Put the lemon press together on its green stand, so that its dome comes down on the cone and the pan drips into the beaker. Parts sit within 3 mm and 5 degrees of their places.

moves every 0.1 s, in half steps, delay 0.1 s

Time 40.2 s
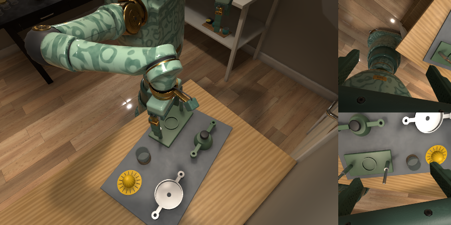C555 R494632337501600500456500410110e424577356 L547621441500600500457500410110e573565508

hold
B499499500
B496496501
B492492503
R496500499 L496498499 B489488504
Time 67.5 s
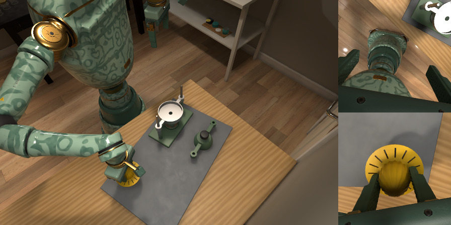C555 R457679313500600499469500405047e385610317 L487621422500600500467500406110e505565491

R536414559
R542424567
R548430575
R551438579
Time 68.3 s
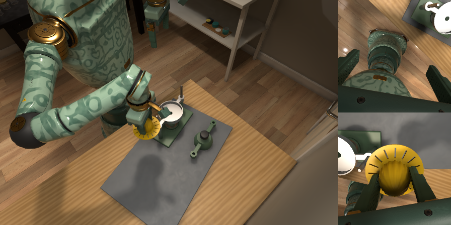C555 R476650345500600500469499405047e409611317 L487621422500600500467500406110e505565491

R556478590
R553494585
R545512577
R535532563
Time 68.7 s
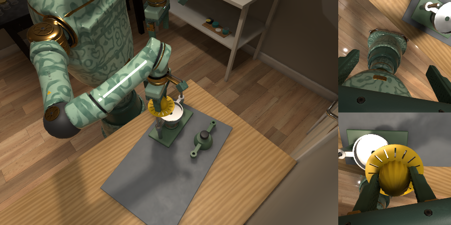C555 R488647364499600500469499405047e429608322 L487621422500600500467500406110e505565491

R528552546
R520568531
R511578518
R503572509e495558511
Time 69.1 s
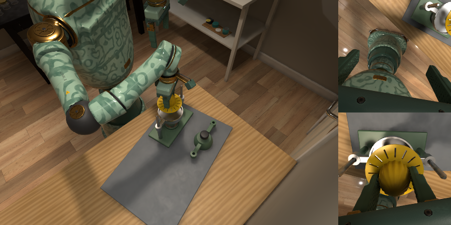C555 R494659373499600500469499405047e439614328 L487621422500600500467500406110e505565491

R499552502
R496532499
hold
R498502499
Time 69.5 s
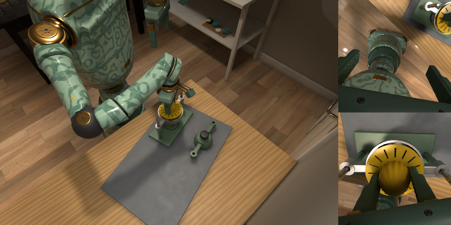C555 R494669374500600500469500405047e438623330 L487621422500600500467500406110e505565491

hold
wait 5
R498504499
R498508501
R498510501
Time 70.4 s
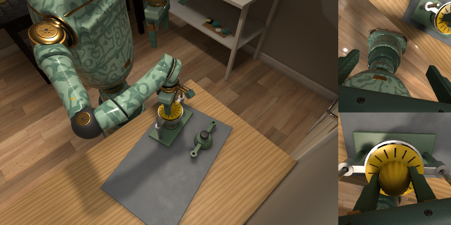C555 R494670374500600500469500405047e438624330 L487621422500600500467500406110e505565491

R498512499
R500516500
R500520500
R499520502
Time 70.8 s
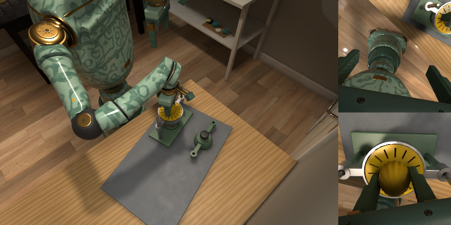C555 R494673374500600500469500405047e437626330 L487621422500600500467500406110e505565491

R498516501
hold
hold
hold
R500502500500500500513
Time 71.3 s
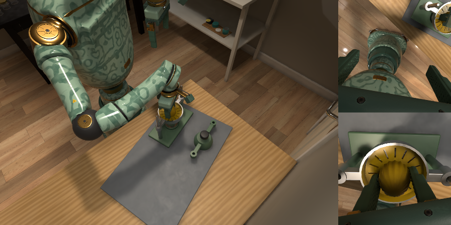C555 R494676374500600500469500405047e436628330 L487621422500600500467500406110e505565491

hold
hold
hold
R499486502
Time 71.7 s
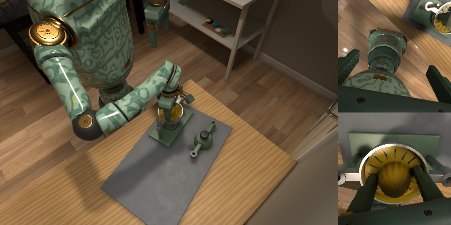C555 R494676374500600500468500405060e436628330 L487621422500600500467500406110e505565491

R499466502
R500452500
R500448500
R506460495500502500500
